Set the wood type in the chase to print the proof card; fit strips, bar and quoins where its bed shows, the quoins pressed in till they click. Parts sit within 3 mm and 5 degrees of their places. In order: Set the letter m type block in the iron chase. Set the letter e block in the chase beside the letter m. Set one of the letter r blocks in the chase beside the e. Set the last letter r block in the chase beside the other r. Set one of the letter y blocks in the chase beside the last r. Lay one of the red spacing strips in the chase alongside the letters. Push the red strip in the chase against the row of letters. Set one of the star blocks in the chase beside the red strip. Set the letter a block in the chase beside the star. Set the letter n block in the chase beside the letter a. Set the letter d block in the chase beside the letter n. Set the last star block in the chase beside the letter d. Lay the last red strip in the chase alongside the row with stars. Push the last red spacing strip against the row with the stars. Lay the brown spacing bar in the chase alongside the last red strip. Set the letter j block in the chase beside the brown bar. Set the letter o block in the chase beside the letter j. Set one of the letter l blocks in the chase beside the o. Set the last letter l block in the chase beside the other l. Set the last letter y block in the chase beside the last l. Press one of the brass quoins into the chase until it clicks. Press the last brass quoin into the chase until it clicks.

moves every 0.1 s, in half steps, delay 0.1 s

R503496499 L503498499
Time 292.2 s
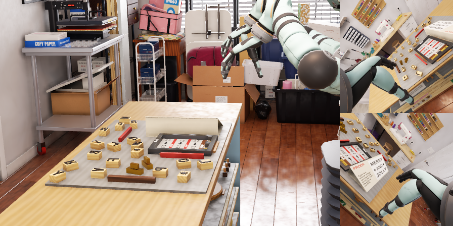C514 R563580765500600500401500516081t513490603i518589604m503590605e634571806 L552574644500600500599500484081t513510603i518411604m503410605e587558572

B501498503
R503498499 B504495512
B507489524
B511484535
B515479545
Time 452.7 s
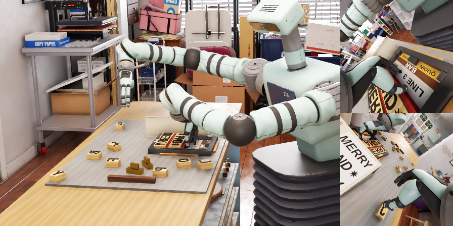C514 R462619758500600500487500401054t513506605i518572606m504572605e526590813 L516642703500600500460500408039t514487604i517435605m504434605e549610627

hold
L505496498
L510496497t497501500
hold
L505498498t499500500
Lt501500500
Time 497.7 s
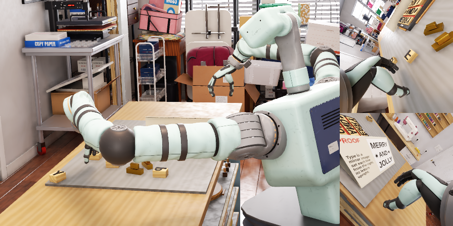C514 R549619776500600500401500512053t513506604i518572605m503572606e636582739 L432633647486599504474501403053t513494605i518428606m503428605e469598564

L429502455502544507500
L453506471500532504500
L474512484499518504500
L492514493497508503500
L501508498497504503500
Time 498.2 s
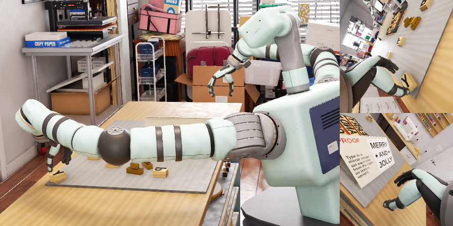C514 R549619776500600500401500511053t513506604i518572605m503572606e636582739 L417636638485598511446502416053t513494605i518428606m503428605e468601574

L503502499
hold
hold
hold
hold
hold
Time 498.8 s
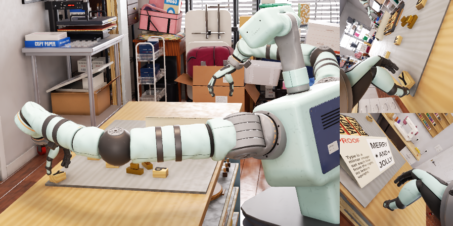C514 R549619776500600500401500512053t513506604i518572605m503572606e636582739 L417637638484598510445500416053t513494605i518428606m503428605e468601575

L504496500
hold
L503496499
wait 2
L503510499t500496500i500504500m500505500
L503522497500502500500
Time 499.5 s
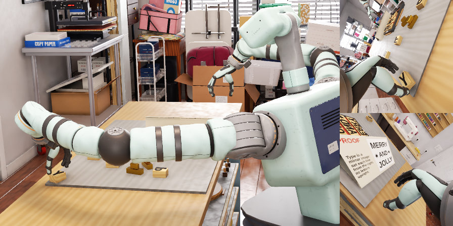C514 R549619776500600500401500512053t513506604i518572605m503572606e636582739 L417638638484598510445500416052t513493605i518429606m503429605e468602575

L503520497i500504500m500505500
L503510499t500496500i500504500m500505500
L503502499t500496500i500505500m500505500
Li500505500m500505500
Lt500496500i500506500m500505500
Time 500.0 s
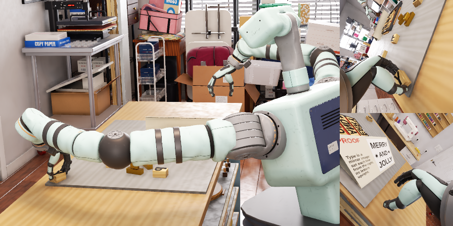C514 R549619776500600500401500512053t513506604i518572605m503572606e636582739 L417641638484598510444500417039t513488605i517436606m503437605e468604575

Lt499500500i500506500m500501500
Li500501500
Lt500495499i500502499m500501499
Lt501489499i500504499m500503499
Lt501487498i500507498m500504499
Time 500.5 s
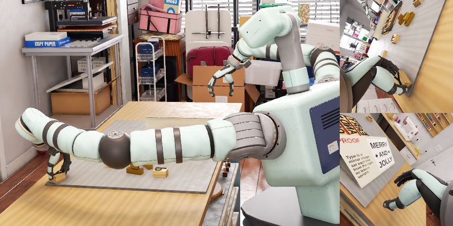C514 R549619776500600500401500512053t513506604i518572605m503572606e636582739 L417641638484598510444500417037t513487605i518438605m503438605e468604575

L506482500502498501500
L516466504502492501500i500508499m500505499
L535452514500482500500
L556448526500470500500
L585464542500454500500
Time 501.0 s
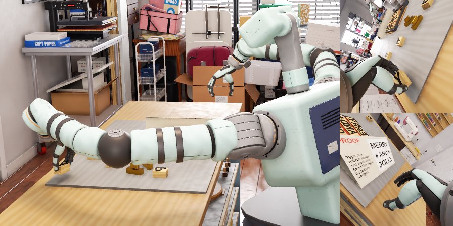C514 R549619776500600500401500511053t513506604i518572605m503572606e636582739 L423633641482598508456499410035t513487605i518439606m503438605e469600567

L607484555500440500500
L624494563501432498500
L635498567503428499500
L637500568503426499500
L636496570503426499500
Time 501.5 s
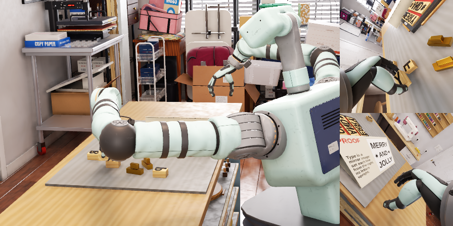C514 R550619776500600500401500512053t513506604i518572605m503572606e636582739 L456632658481598495519499402035t513487605i518439606m503439605e470592564

L634494569503426499500e488478630
L632494569503424499500
L630494568503424499500
L630494568503424499500
L624494561500428500500
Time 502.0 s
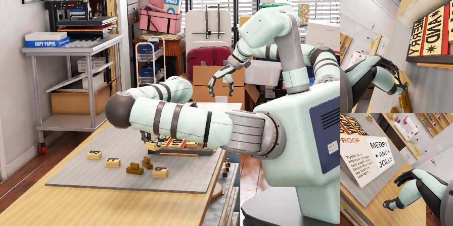C514 R549619776500600500401500512053t513506604i518572605m503572606e636582739 L492631677488598485578500438035t513487605i518439606m503439605e474580607

L614496555500434500500
L592498544502448501500
L568500531503462499500
L539504515503478499500
L517510507503490499500t502488498
